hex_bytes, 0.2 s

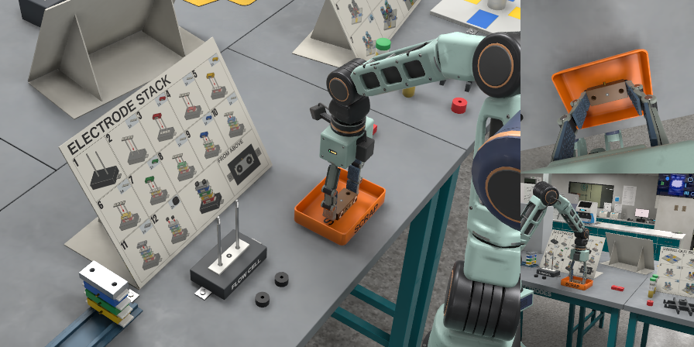R 169 1146 1211, 1 100 0, 59 0 81, 71. Base. Camera 1182, 1 67 75, 100 -1 0

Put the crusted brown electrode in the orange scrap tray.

8017FD8498188077FE603800800800
